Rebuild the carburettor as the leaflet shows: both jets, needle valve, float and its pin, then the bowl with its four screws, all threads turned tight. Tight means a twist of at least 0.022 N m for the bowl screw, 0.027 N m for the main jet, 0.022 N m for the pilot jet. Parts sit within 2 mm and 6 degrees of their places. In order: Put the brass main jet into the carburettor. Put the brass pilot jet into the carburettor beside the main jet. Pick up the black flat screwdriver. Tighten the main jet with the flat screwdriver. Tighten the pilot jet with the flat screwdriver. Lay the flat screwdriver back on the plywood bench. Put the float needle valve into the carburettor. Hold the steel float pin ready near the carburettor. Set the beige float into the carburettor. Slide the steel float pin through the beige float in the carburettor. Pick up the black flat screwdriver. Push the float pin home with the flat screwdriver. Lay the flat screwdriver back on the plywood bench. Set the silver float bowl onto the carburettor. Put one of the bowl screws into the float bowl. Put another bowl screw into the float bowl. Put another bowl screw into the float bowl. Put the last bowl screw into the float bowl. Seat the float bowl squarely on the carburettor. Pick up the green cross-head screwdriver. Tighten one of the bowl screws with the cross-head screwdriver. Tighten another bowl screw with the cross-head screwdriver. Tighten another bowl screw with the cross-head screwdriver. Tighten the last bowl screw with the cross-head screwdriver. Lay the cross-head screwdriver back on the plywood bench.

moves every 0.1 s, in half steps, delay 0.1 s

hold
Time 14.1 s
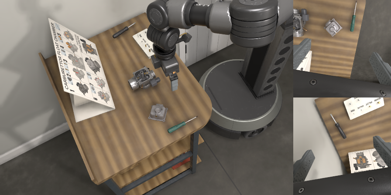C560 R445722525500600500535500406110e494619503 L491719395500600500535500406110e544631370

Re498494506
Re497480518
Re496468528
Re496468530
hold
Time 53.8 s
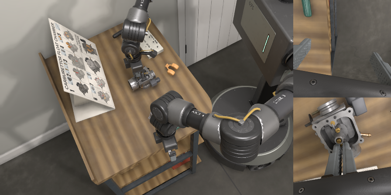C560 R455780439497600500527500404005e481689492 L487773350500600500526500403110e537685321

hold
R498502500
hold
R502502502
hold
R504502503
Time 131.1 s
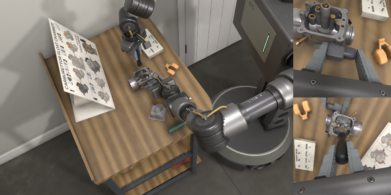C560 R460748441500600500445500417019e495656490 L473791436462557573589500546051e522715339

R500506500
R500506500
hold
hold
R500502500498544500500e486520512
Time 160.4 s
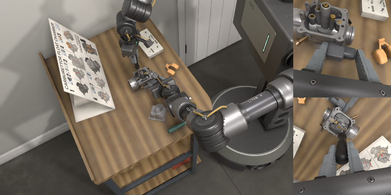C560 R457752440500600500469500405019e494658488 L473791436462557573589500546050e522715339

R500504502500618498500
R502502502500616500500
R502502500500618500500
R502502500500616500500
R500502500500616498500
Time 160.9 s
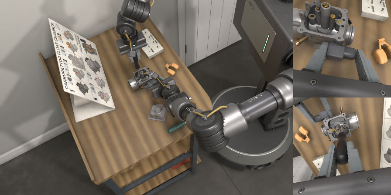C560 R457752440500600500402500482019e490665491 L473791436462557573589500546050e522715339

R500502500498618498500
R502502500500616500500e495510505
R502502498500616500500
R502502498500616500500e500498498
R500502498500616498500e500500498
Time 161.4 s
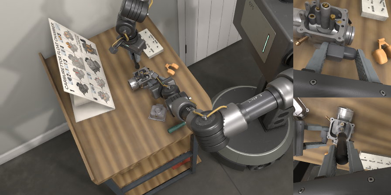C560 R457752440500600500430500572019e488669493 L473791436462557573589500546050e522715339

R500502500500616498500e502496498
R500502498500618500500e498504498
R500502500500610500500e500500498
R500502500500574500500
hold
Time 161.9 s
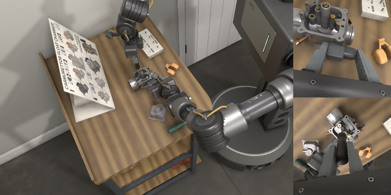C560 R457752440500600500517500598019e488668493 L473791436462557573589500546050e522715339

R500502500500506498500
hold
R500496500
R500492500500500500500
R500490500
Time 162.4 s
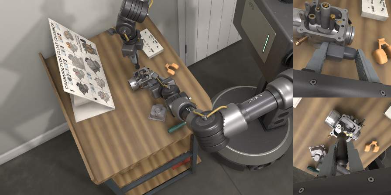C560 R457752440500600500524500597019e488668492 L473791436462557573589500546050e522715339

R500494500500492500500
R500496500500456500500
R500496500500416500500
R498496502500390500500
R500496502500384500500
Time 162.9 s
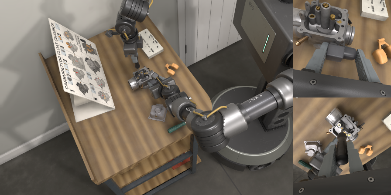C560 R457750440501600500488500599019e490665491 L473791436462557573589500546050e522715339

R500496502500382502500
R500494500498384502500
R498494500498384500500e509484497
R498494502500382500500e505490495
R498496502500382500500e502496498
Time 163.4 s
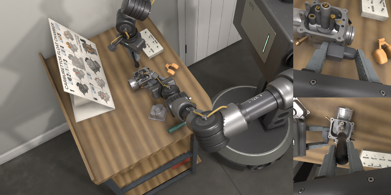C560 R457749440500600500415500553019e492661491 L473791436462557573589500546050e522715339

R498496500500384500500e500502500
R498494500500384500500
R498496500500384500500e503496496
R498494500500384500500e502496498
R498496498500382500500
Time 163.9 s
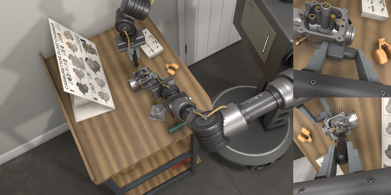C560 R457748440500600500409500459019e493659490 L473791436462557573589500546050e522715339

R498496500500382500500
R500496500500390500500
R500496500498428500500
R500498500500468500500
R500500500
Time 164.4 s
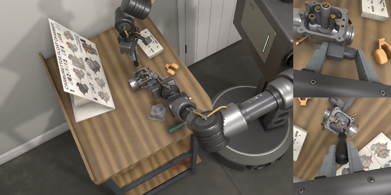C560 R456747440500600500476500403019e496656488 L473791436462557573589500546050e522715339

hold
hold
R500512500500504500500
R500524500500506500500
R500522500500506500500
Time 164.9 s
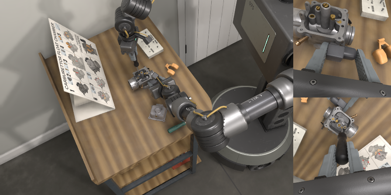C560 R456748440500600500477500403019e496656488 L473791436462557573589500546050e522715339

hold
R500502500
hold
R500504500
hold
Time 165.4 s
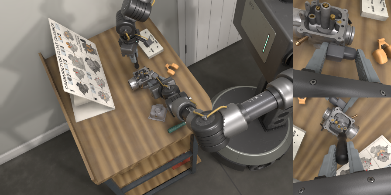C560 R456751440500600500474500403019e494658488 L473791436462557573589500546050e522715339

R500506500
R500506500
R500506500
hold
hold
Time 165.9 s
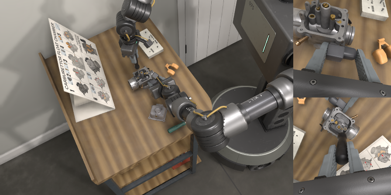C560 R456752440500600500474500403019e494659488 L473791436462557573589500546050e522715339

hold
R500502500500544500500
R500502500500588500500
R500502502498614500500
R500502502498618500500
R502502502498618500500
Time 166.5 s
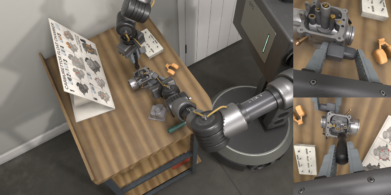C560 R456752440500600500421500439019e491663491 L473791436462557573589500546050e522715339

R502502500500618498500
R502502500500616498500
R500502500500616498500
R502502500500614500500e491516504
R502502500500616500500e495508503
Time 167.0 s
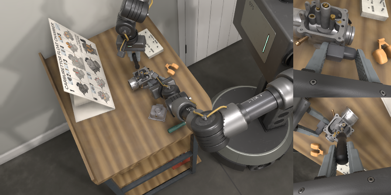C560 R457752440500600500405500532019e488668492 L473791436462557573589500546050e522715339

R502502498500618500500e502498500
R500502498500618500500
R500502498500616498500e500500498
R500502498498616498500e500498500
R500502500498616500500e500496498
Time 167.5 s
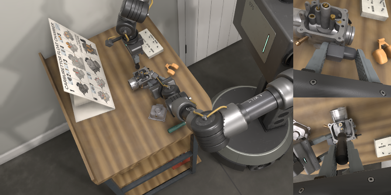C560 R457752440500600500465500594019e488669492 L473791436462557573589500546050e522715339

R500502498500610500500
R500502500500574500500
R500502500500534498500
hold
R500500500
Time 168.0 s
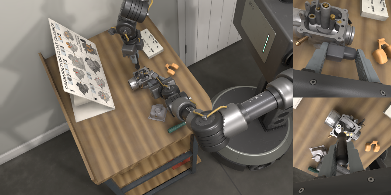C560 R457752440500600499526501597019e487669493 L473791436462557573589500546050e522715339

R500496500
R500490500
hold
R500494500500492500500
R500498500500456500500
R500496500500416500500
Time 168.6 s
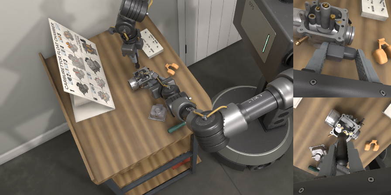C560 R457751440500600500522500598019e488668492 L473791436462557573589500546050e522715339

R500496502500390502500
R500494502500384502500
R500494502500384500500
R498494500500384500500
R498496500498382500500
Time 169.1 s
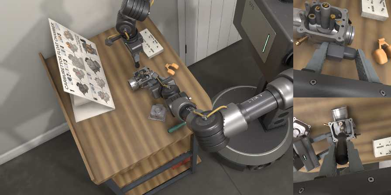C560 R457750440500600500436500576019e491662491 L473791436462557573589500546050e522715339

R498496502498384500500e509484497
R498496502500386500500e507490497
R498496500500384502500e503496496
R498496500500384500500e500500500
R498494500500382500500e502498500
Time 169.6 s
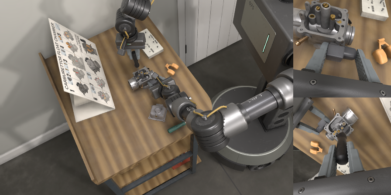C560 R457749440500600500400500499019e493660490 L473791436462557573589500546050e522715339

R498494500500384500500
R500494500500384500500
R500494498500384500500
R500496500500390500500
R498498500500428500500
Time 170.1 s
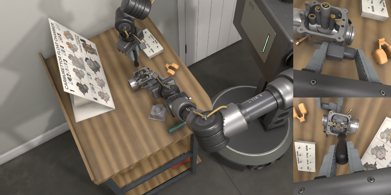C560 R457747440500600500454500411019e496656488 L473791436462557573589500546050e522715339

R500498500500468500500
hold
R500500500
R500500500500500500500
R498508500
R498520500500502500500
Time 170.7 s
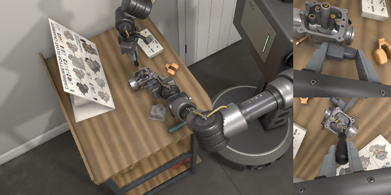C560 R457747440500600500476500403019e496655487 L473791436462557573589500546050e522715339

R498524502500504500500
hold
R500504500
R500502500
R500504500
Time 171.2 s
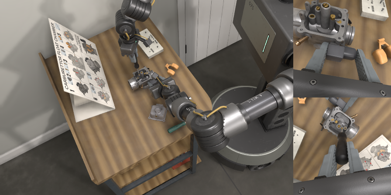C560 R456751440500600500474500403019e495657487 L473791436462557573589500546050e522715339

R500504500
R500504500
R500506500
R500506500
R500506500
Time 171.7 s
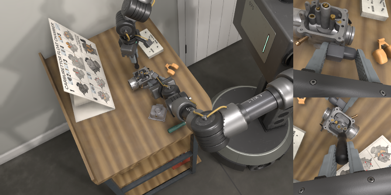C560 R456752440500600500474500403019e495658487 L473791436462557573589500546050e522715339

hold
hold
R500500500
R500498500
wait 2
R500502500
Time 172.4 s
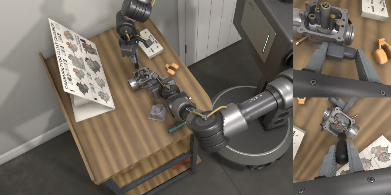C560 R456752440500600500474500403019e495658487 L473791436462557573589500546050e522715339

R500506500
hold
hold
R500502500
R500498500
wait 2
R500502500
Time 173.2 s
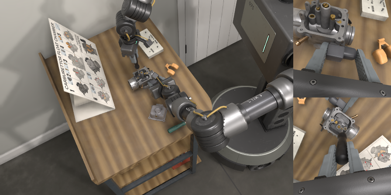C560 R456752440500600500474500403019e495658487 L473791436462557573589500546050e522715339

R500506500
hold
hold
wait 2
R500502500500544500500
R500504500500588500500
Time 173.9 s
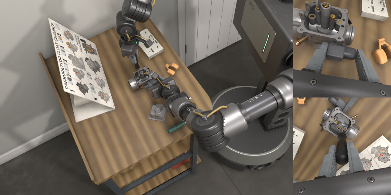C560 R456752440500600500473500404019e494658488 L473791436462557573589500546050e522715339

R500504502498616500500
R500504502498616500500
R500504502498616500500
R500504500500618498500
R500504500500618500500
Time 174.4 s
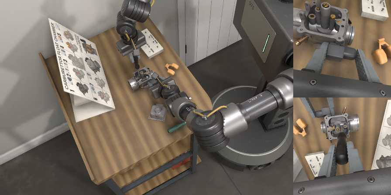C560 R457752440500600500407500465019e490664491 L473791436462557573589499546050e522715339

R500504500500618500500
R500504500498618500500
R500504500498616500500e493512507
R500502498500618500500
R500502498500618500500e500500498
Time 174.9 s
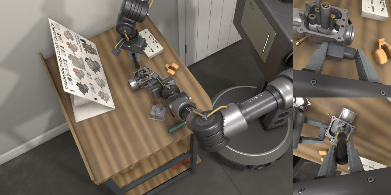C560 R457752440500600500413500550019e488668493 L473791436462557573589499546050e522715339

R500502498500616500500e498502500
R500502500498616500500e500498500
R500502500500616500500e500500500
R498502498500610498500e501502496
R498502498500572498500
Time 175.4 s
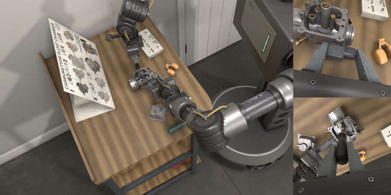C560 R457752440500600500503500600019e488668492 L473791436462557573589500546050e522715339

R500502500500532500500
hold
R500502500
R498496500
R500492500
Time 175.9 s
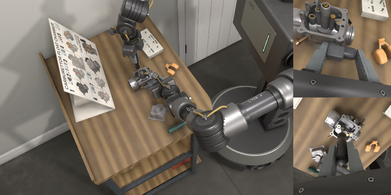C560 R457752440500600500526500597019e488668492 L473791436462557573589500546050e522715339

R500490500
R500494500500494500500
R500496500500456500500
R500498500500416500500
R500496500500390500500
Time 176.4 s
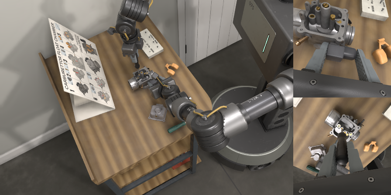C560 R457751440500600500508500600019e489666492 L473791436462557573589500546050e522715339

R500494502500386500500
R500494502500384500500
R498494502500382500500
R498496502498384500500e509486497
R498496500498384500500
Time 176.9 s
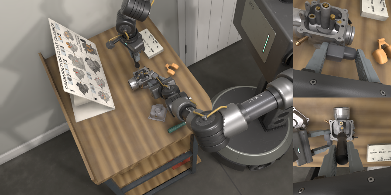C560 R457750440500600500429500570019e492662491 L473791436462557573589500546050e522715339

R498496500500384502500e502496502
R498494500500384502500e500498500
R498494500500384500500e500498500
R498496502500384500500e502498498
R498496500500384500500e502498498
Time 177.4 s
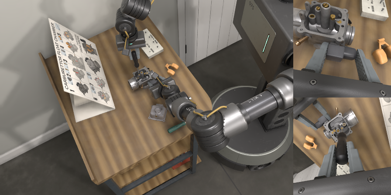C560 R457748440500600500405500469019e493660490 L473791436462557573589500546050e522715339

R500496500500384500500
R500494500500384500500
R500494498500390500500
R500496498500428500500
R498498500500468500500
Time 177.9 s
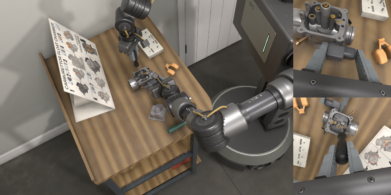C560 R456747440500600500469500405019e495656488 L473791436462557573589500546050e522715339

hold
hold
R500502500500500500500
R502508500500502500500
R502520500500508500500
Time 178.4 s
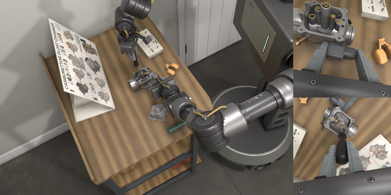C560 R456748440500600500475500403019e495657488 L473791436462557573589500546050e522715339

R502524500500510500500
hold
R500504500
R500502500
hold
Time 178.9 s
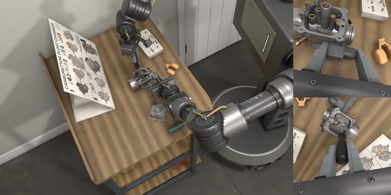C560 R457751440500600500471500404019e494658489 L473791436462557573589500546050e522715339

R498504500
R498504500
R500506500
R500506500
hold
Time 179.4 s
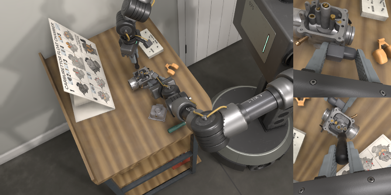C560 R456752440500600500471500404019e494659489 L473791436462557573589500546050e522715339

hold
R500504500500544500500
R502504500500588500500
R502504502500614500500
R500504502500618498500
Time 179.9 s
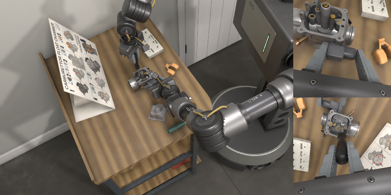C560 R457752440499600500439500421019e493660489 L473791436462557573589500546050e522715339

R500504502500618498500
R502504500500618500500
R502504500500618500500
R502504500498616500500
R500504500498618500500e493514507
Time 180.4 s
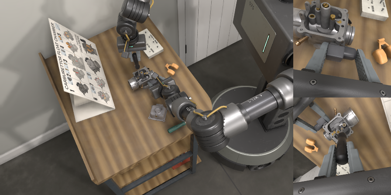C560 R457752440499600500401499517019e488668492 L473791436462557573589499546050e522715339

R502504500498616500500e497504506
R502504500500618500500e500500500
R500504498500616500500e498504500
R500504498500618498500e498504498
R500504500500618498500e500500498
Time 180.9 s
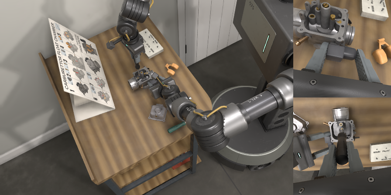C560 R457752440499600500458500591019e488668492 L473791436462557573589499546050e522715339

R500504500500618500500e500502500
R500504498500612500500
R500504500500574500500
R500504500500534498500
hold
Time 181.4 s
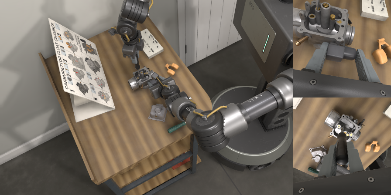C560 R457752440499600500528500596019e487670493 L473791436462557573589499546050e522715339

R500502500
R500498500
R500492500
hold
R502494500500494500500
R500496500500456500500
